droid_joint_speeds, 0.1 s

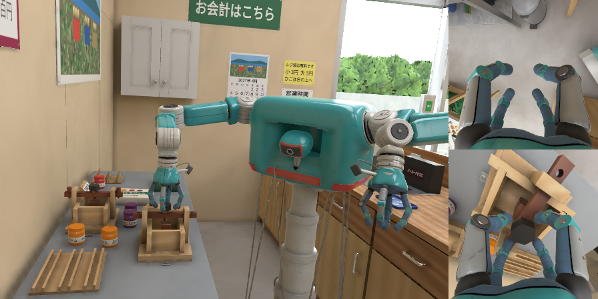R joints 72 47 -71 85 83 -83 15, 519 -221 924, 1 1 -100, 80 60 1, 47, tips 0 -30 123, 30 0 123, 0 30 123, -30 0 123. L joints 61 95 -61 129 -107 72 -30, 421 407 1029, 40 13 -91, 11 -99 -9, 44, tips 0 29 123, 29 0 123, 0 -29 123, -29 0 123. Torso joints 481. Base. Camera 1294 633 1332, -76 -62 -19, -64 77 6

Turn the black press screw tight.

[0.05, 0.05, -0.12, 0.04, 0.07, 0.13, -2.01, 0.63, 0.000, 0.000, 0.000, 0.000, 0.000, 0.000, 0.000, 0.000, 0.000, 0.000, 0.000, 0.000, 0.00, -0.01, 0.00, 0.01, -0.01, 0.01, 0.01, 0.65, 0.000, 0.000, 0.000, 0.000, 0.000, 0.000, 0.000, 0.000, 0.000, 0.000, 0.000, 0.000, 0.002, 0.000, 0.000, 0.00]
